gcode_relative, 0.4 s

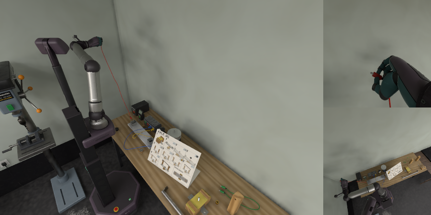R 367 447 860, 75 41 -52, 66 -42 63, 1, tips 17 35 105, 19 57 107, 6 45 63, -10 43 56, -22 42 51. Base. Camera -166 -1117 1229, 50 65 -57, 78 -62 -3

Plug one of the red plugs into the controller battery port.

G91 G1 X1.3 Y-0.3 Z-0.8 A0.0 B0.0 C0.0 S0.0
